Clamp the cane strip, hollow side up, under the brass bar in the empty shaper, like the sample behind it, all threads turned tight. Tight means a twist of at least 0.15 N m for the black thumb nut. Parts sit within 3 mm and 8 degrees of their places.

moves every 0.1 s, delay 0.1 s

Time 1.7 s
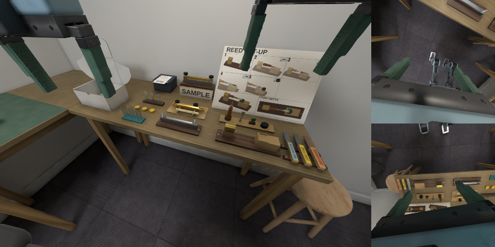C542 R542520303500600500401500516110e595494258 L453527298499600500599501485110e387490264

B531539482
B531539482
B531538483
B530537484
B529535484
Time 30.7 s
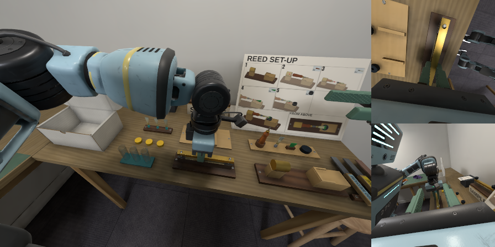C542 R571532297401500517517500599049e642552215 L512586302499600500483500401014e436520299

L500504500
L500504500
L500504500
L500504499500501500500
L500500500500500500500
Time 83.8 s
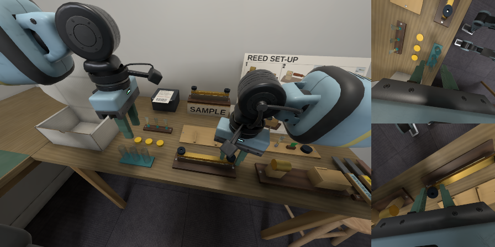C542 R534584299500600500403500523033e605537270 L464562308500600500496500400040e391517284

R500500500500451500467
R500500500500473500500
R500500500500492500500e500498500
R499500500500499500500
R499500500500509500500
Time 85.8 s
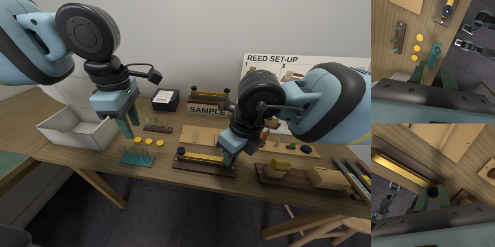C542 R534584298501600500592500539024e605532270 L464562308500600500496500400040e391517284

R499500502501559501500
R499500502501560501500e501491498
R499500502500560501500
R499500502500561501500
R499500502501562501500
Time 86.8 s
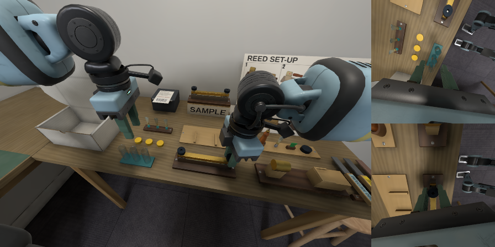C542 R534584299500600500500500400024e605525269 L464562308500600500496500400040e391517285

hold
hold
R500500501501500500510
R500500501501500500509
hold
hold
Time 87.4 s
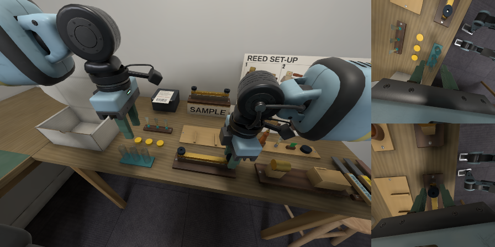C542 R534584299500600500499500400033e605525268 L464562308500600500496500400040e391517284

R500500500500486500500
R500500500500463500500
R500500500500445500500e502505500
R500500500500440500500
R500500500500439500500
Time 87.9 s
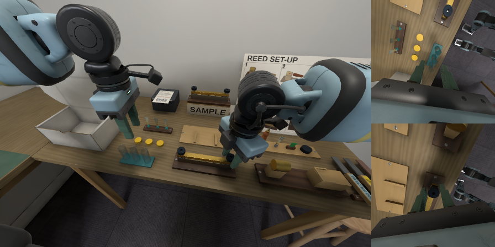C542 R534584299500600500554500416033e605527269 L464562308500600500496500400040e391517284

R500500499500439500500
R500500500500440500500e500505501
R500501500501441499500
R500500500501442499500
R500500500500442500500
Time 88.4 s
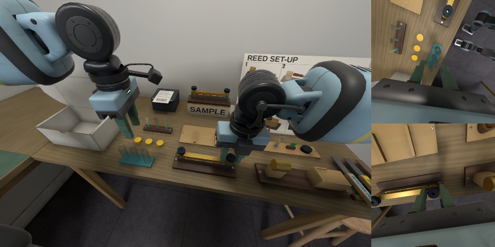C542 R534584299500600500599500510033e605531269 L464562308500600500496500400040e391517284

R499500500500442500500e500505501
R500500500500442500500
R500500500500441500500
R500500500500442500500e501504500
R500500500501443500500
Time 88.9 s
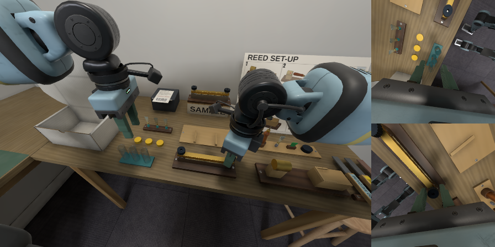C542 R534584299500600500538500592033e605534270 L464561308500600500496500400040e391517284

R500500500501442500500
R500501500500442499500e499502501
R500500500500443499500
R500500500500442500500
R500500500500442500500
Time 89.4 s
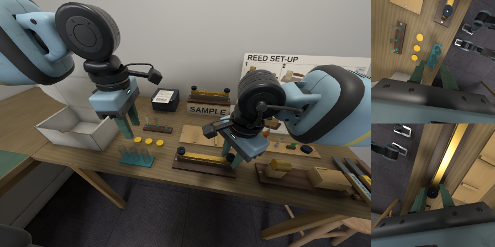C542 R534584299500600500438500579033e605536270 L464562308500600500496500400040e391517284

R500500500500442500500
R500500500500442499500e499502501
R500500500500442500467
R500500500500459500500
R500500500500482500500
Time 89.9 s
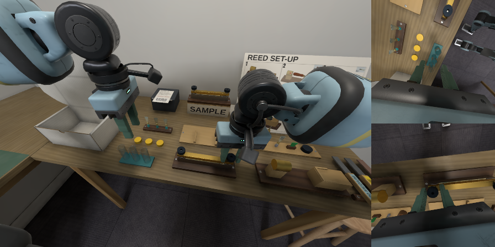C542 R534584299500600500401500486024e605538270 L464561308500600500496500400040e391517284

hold
hold
R499500500500517500500
R499500500500540500500e499495500
R499500500500555500500
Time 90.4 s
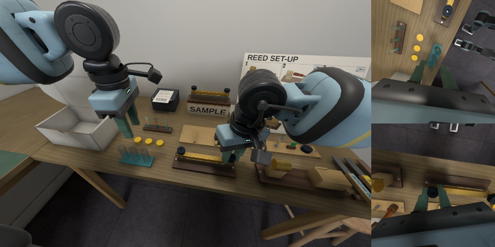C542 R534584299500600500400500495024e605537270 L464561308500600500496500400040e391517284

R499500500500559500500
R499500500500559500500
R499500500500559500500e501494499
R499500500500560500500
R499500500500559501500
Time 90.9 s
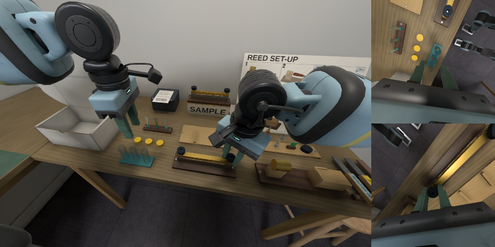C542 R534584299500600500446500584024e605535270 L464562308500600500496500400040e391517284

R499500501500559501500e500494499
R498500501500559501500
R498500501500559501500
R498500501500559501500
R499500501500559501500e500494499
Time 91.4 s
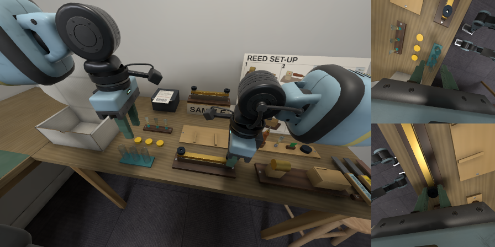C542 R534584299500600500549500587024e605533270 L464562308500600500496500400040e391517285

R499500501500558501500
R497501504502560500500
R497501505502560500500e500493499
R498501505502560500500e499490499
R499501505501560500500
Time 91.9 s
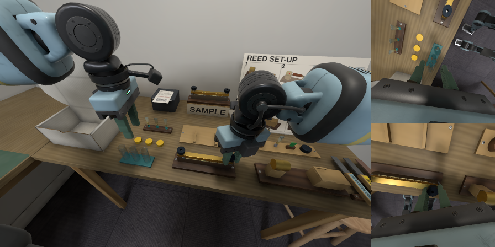C542 R534584298500600499600500500024e605530269 L464562308500600500496500400040e391517285

R499501505501562500500
R500501505501562500500
R501501505501562500500
R502501504501562500500e500492498
R502501503500560500500e499490498
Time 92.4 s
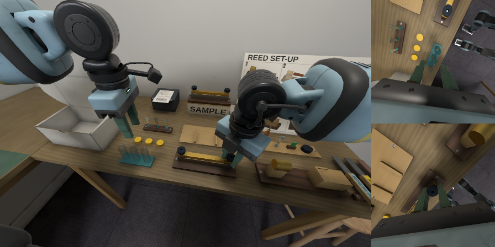C542 R533584298500600500545500411023e605526269 L464561308500600500496500400040e391517284

R503501502500540500500
R503501502500517500500
hold
R503501501
R501500500500500500500
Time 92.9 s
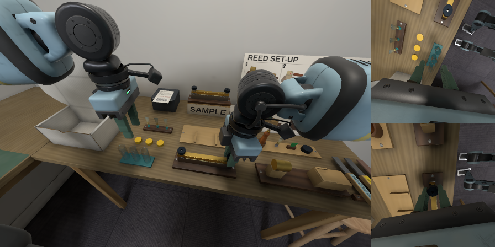C542 R533584299499600500500500400023e605525268 L464562308500600500496500400040e391517284

hold
hold
R501500500
R500500500
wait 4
R500500500500500500510
hold
hold
hold
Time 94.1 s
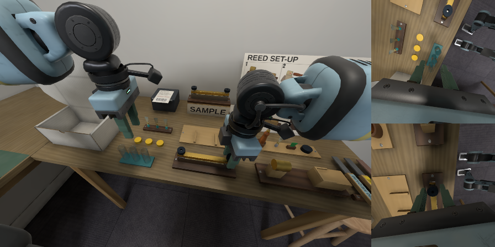C542 R533584299500600500500500400033e604525269 L464562308500600500496500400040e391517284

R501500500500488500500
R502501501501465499500
R503501501501448499500
R502501500500442500500
R500500500500440500500e500504501
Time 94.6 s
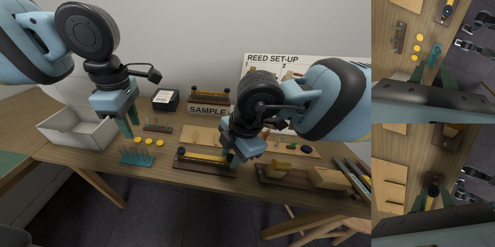C542 R534584299500600500551500414033e605528269 L464562308500600500496500400040e391517284

R499500499500439499500
R498500495499438499500
R497501491498438499500
R500501498500439500500
R500501500499439500500e502505500
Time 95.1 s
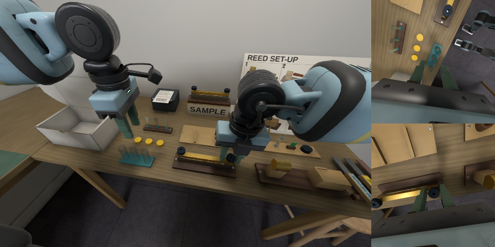C542 R534584299500600501600500508033e605531270 L464562308500600500496500400040e391517285

R500501500500440500500
R500501499500439499500
R500501499500439499500e499503501
R500501500500439500500
R500500501500440500500
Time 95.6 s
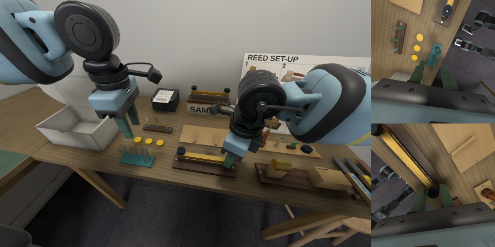C542 R534584299500600500537500593033e605533270 L464561308500600500496500400040e391517284

R500500501500440500500
R500499500500440500500
R500500500500440500500e501503500
R500500500501440500500
R500500499500440499500
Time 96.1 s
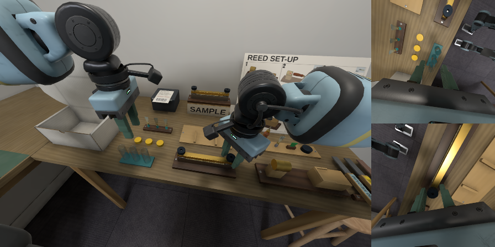C542 R534584299500600500434500575034e605536270 L464561308500600500496500400040e391517284

R499500495499439499500e499504501
R497501492498437499500e499503501
R496501488497437499500e499503501
R499501496499439500500e500503500
R500501501499439500500
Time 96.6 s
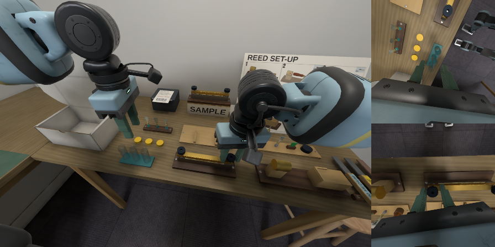C542 R534584299500600501403501474033e605538271 L464561308500600500496500400040e391517285

R500501501500440500500
R500501499500451499467
R501501499500474499500
hold
hold
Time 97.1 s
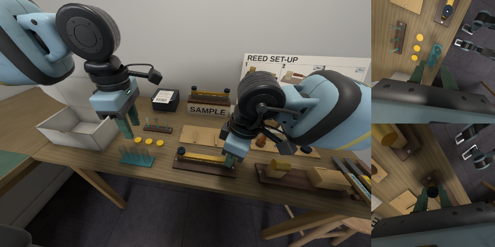C542 R534584299500600500450500413024e605540271 L464562308500600500496500400040e391517284

hold
hold
R500500500500522500504
R500500500499543500500
R500500500500495500504
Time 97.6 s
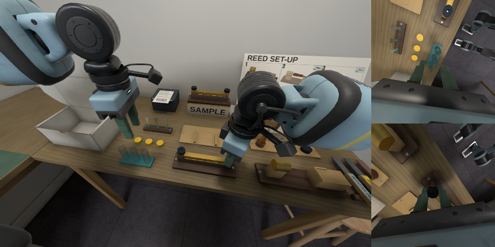C542 R534585298501600499428500430027e605540271 L464562308500600500496500400040e391517285

R498500502501474501504
R497500503501484501504
hold
R497500502
R499500500500500500504
hold
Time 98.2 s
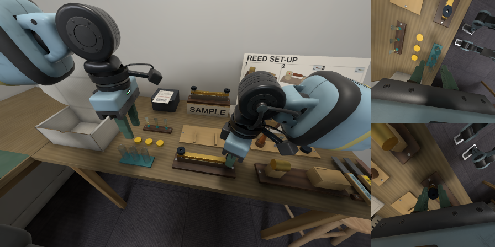C542 R535585298501600499445500416024e605541271 L464562308500600500496500400040e391517285

hold
R499500501
R500500500
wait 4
R500500500500500500510
hold
hold
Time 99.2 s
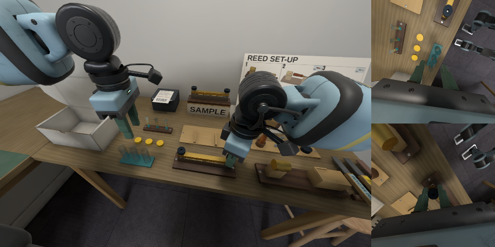C542 R535584298501600499445500416033e605541270 L464562308500600500496500400040e391517284

hold
R498498501
R495495503501500501500
R495494504502499502494
R497497502
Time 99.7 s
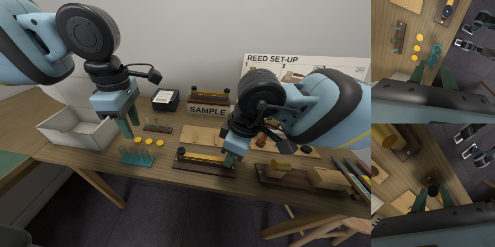C542 R533583299500600501446500416028e604540271 L464562308500600500496500400040e391517284

R499500501500500500494
R500500500
R500500500500500500494
hold
R500500500500500500494
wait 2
R500500500500522500500
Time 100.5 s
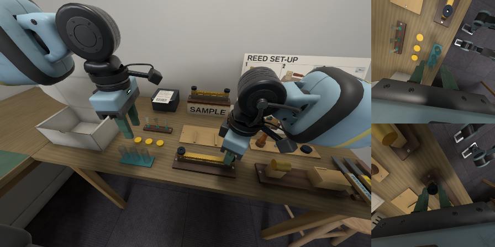C542 R533583299500600501446500416024e604540271 L464562308500600500496500400040e391517284

R500500500500543500500
R500500500500551500500
R499500499500552501500e499495500
R499500499500553501500
R498500498500553501500
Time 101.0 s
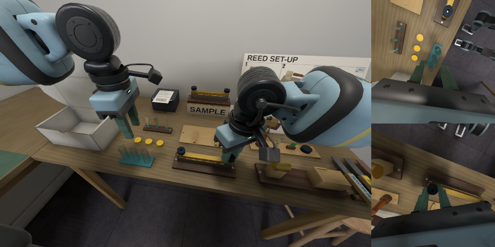C542 R534583300501600501402501480024e604538271 L464562308500600500496500400040e391517284

R497500498500552501500
R496500498500552501500
R495500498500552501500e498496501
R495500498500552501500e499493500
R494500499500553502500
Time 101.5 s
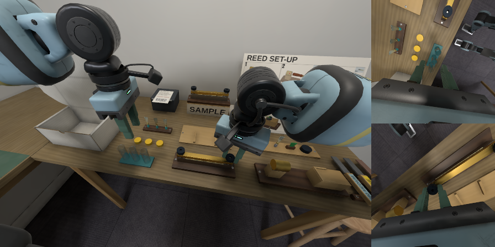C542 R534583300502600501427501569024e604537271 L464562308500600500496500400040e391517284

R493500499500553502500
R493500500500553502500
R492500501501553502500
R492500502501553502500e499494500
R492500503501552502500
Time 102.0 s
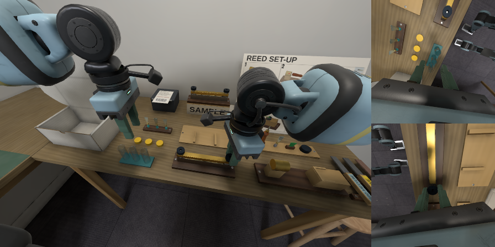C542 R535583299503600499516501599024e604535271 L464562308500600500496500400040e391517285

R492500503501553502500
R492500504502550502500
R493500505502536502500
R493500505502520502500
R494500506502512502500
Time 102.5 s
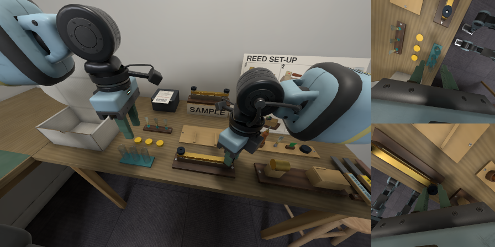C542 R534583298502600497582500558024e604534271 L464562308500600500496500400040e391517285

R494500506502510502500
R494500505502509502500
R495500505502510502500
R495500505501517502500e499496500
R495500504501524502500
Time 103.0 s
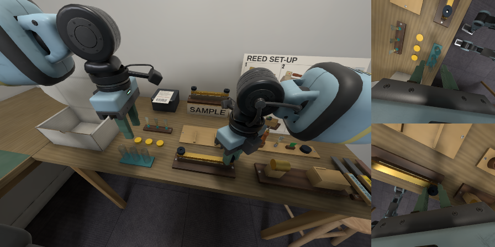C542 R534583298501600498591500541024e604533270 L464562308500600500496500400040e391517285

R496500504501528501500
R496500503501529501500
R496500501501528501500
R496500501501528501500
R496500500501529501500
